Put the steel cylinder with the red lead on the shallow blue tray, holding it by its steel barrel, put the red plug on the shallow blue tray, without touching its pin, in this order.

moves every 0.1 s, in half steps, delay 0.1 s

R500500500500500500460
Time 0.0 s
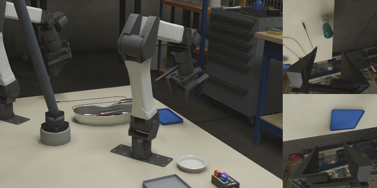C518 R543630641521590537441481579075 L415630718523592532479473594075

R480500502501502499460
R449502505506506497460
R415504507513510493467
R394504508521512488500
R388504508526514483500
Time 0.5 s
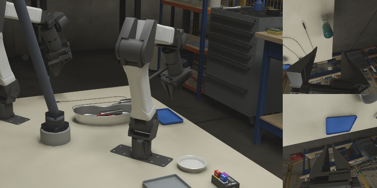C518 R531630642525588541444478580013 L415630718523592532479473594075

R388506508527516482500
R388508508519518488500
R387506509509516494500
R385506505501516499500
R385502502501516501500
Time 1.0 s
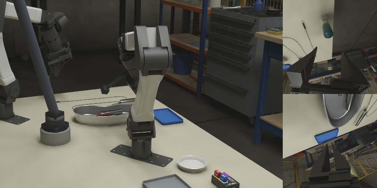C518 R503632645538578550452471582013 L415630718523592532479473594075

R388506505503516503500
R395514510504514501500
R418534516503512497500
R450554518
R479556515500504497500
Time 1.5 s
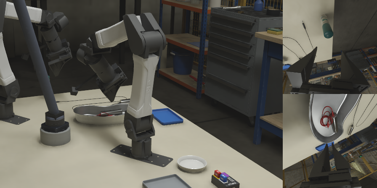C518 R479637647543577547462469587013 L415630718523592532479473594075

R498544513
R507530507
hold
hold
hold
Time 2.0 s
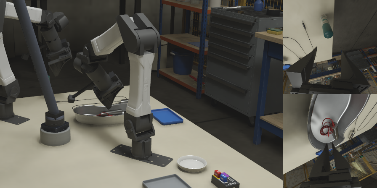C518 R478644649543577547463468587013 L415630718523592532479473594075

R510518502496502499500
R514530506493502498500
R513538510493502498500
R507538510
R504538510
R503538509
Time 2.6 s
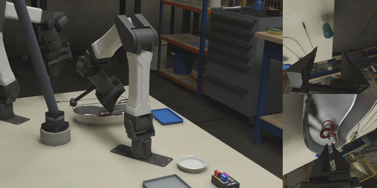C518 R479649651544578545464470588013 L415630718523592532479473594075

R503536506
R503530503
R504520499
R503514497
hold
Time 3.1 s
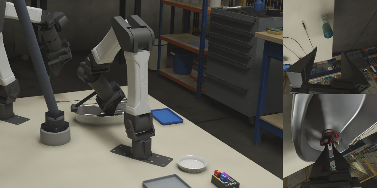C518 R480654653544578545464470588013 L415630718523592532479473594075

hold
hold
hold
hold
hold
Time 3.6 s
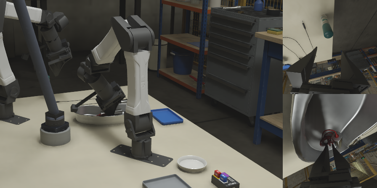C518 R480655653544578545464470588013 L415630718523592532479473594075

hold
hold
hold
R501510496497500500494
R501510496497500500494
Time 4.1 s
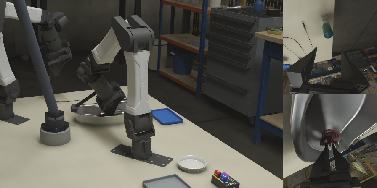C518 R480655653544578545464470588013 L415630718523592532479473594075

hold
hold
hold
hold
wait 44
R500502497 L504500496500500500460
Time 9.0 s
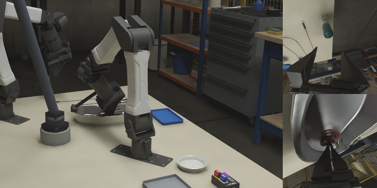C518 R480655653544578545464470588005 L415630718523592532479473594075

R497468497500496500500 L520502475501498496460
R497434494500492500500 L539504454504496490463
R514412486497478497500 L555504430507494482500
R537414475496466493500 L562504423512494475500
R560436473496456493500 L565502418515494469500
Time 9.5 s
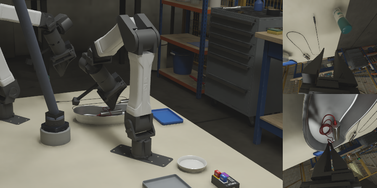C518 R482644651542578547455473585005 L423631708530589535474472593034

R580462473496452490500 L569502416515492469500
R594486468495448489500 L573502418506492475500
R598498463495446489500 L576504423500492483500
R600502465495448489500 L575506422495492489500
R598502469496450487500 L573504418494492491500
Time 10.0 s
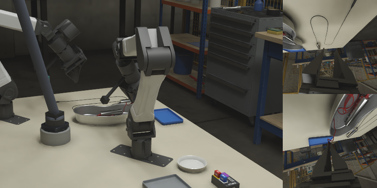C518 R503636644526577559422481560005 L441631689546578542464473589034

R598500469497448489500 L579500415495492489500
R594500468497450489500 L581500414496492487500
R587496472497454489500 L578502414496492487500
R577496476497462491500 L574502415497492486500
R563494481497470494500 L572512422497492483500
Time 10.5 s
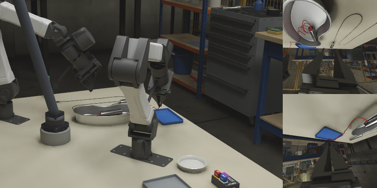C518 R525636637509577563403491524005 L458633668549577541457480588034

R544492491500478494500 L562528435500494483500
R525492498 L540548461
L520560483501498496500
L504558501500498503500
L501546510
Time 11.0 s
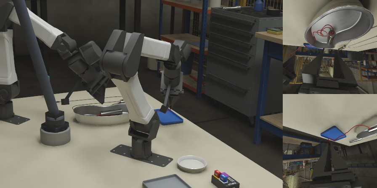C518 R533636635504577563401494512005 L469642658555572543452485587034

hold
L497516506
hold
hold
L503522509499500501500
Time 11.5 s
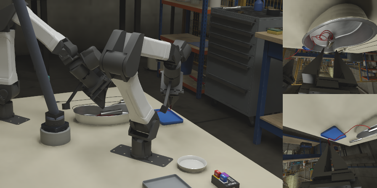C518 R533636635504577563401494512005 L469645659554573543452485586034

L510534513499502499500
L510542513
L507542510
L503542509
L500540506
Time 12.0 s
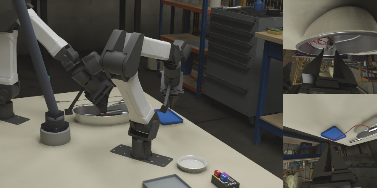C518 R533636635504577563401494512005 L471651661555572542452486587034

L499534504
L496530504500500506466
L491526506
L490522504
hold
L489514503500500506500
